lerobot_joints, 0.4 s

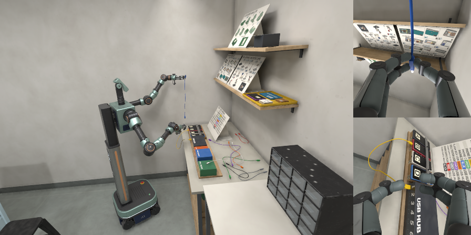R joints 1 46 120 62 -55 27, 556 -267 994, 70 46 -54, 70 -29 65, 24, tips 0 -21 129, 12 20 131, -12 20 131. L joints 88 -10 53 42 -59 -116, 777 -22 1490, 71 -70 0, 70 71 0, 3, tips 0 10 145, 12 -10 146, -12 -10 147. Torso joints 701. Base. Camera -334 -1764 1800, 46 82 -35, 86 -51 -8
{"right_j1.pos": 0.6, "right_j2.pos": 46.2, "right_j3.pos": 120.0, "right_j4.pos": 61.6, "right_j5.pos": -54.5, "right_j6.pos": 26.6, "right_grip.pos": 19, "right_thumb_x.pos": 0.0, "right_thumb_y.pos": -21.4, "right_thumb_z.pos": 129.5, "right_index_x.pos": 11.5, "right_index_y.pos": 19.7, "right_index_z.pos": 130.9, "right_middle_x.pos": -11.5, "right_middle_y.pos": 19.7, "right_middle_z.pos": 130.8, "left_j1.pos": 87.6, "left_j2.pos": -10.1, "left_j3.pos": 53.0, "left_j4.pos": 41.8, "left_j5.pos": -58.8, "left_j6.pos": -115.7, "left_grip.pos": 2, "left_thumb_x.pos": 0.0, "left_thumb_y.pos": 10.0, "left_thumb_z.pos": 145.2, "left_index_x.pos": 11.5, "left_index_y.pos": -9.7, "left_index_z.pos": 146.3, "left_middle_x.pos": -11.5, "left_middle_y.pos": -10.0, "left_middle_z.pos": 146.7, "t1.pos": 701.0, "forward.pos": 0.0, "left.pos": 0.0, "turn_left.pos": 0.0}

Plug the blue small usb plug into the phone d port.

{"right_j1.pos": 0.6, "right_j2.pos": 46.2, "right_j3.pos": 120.0, "right_j4.pos": 61.6, "right_j5.pos": -54.5, "right_j6.pos": 26.6, "right_grip.pos": 19, "right_thumb_x.pos": 0.0, "right_thumb_y.pos": -21.4, "right_thumb_z.pos": 129.4, "right_index_x.pos": 11.5, "right_index_y.pos": 19.8, "right_index_z.pos": 130.9, "right_middle_x.pos": -11.5, "right_middle_y.pos": 19.6, "right_middle_z.pos": 130.7, "left_j1.pos": 87.6, "left_j2.pos": -10.1, "left_j3.pos": 53.0, "left_j4.pos": 41.8, "left_j5.pos": -58.8, "left_j6.pos": -115.7, "left_grip.pos": 0, "left_thumb_x.pos": 0.0, "left_thumb_y.pos": -3.2, "left_thumb_z.pos": 139.2, "left_index_x.pos": 11.5, "left_index_y.pos": 0.5, "left_index_z.pos": 142.2, "left_middle_x.pos": -11.5, "left_middle_y.pos": 1.2, "left_middle_z.pos": 141.7, "t1.pos": 701.0, "forward.pos": -0.1, "left.pos": 0.0, "turn_left.pos": 0.0}
